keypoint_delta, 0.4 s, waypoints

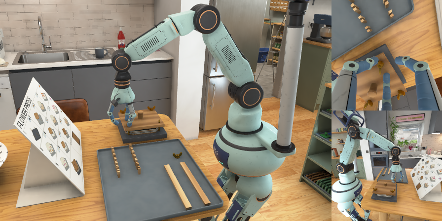R -158 507 1029, 1 100 0, -75 1 66, 44, tips 0 -30 147, 26 15 147, -26 15 147. Base. Camera 1545, 1 40 91, 100 -2 0

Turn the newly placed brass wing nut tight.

R476501527502500495496499502t500500500i500500500m500501500 B500500500
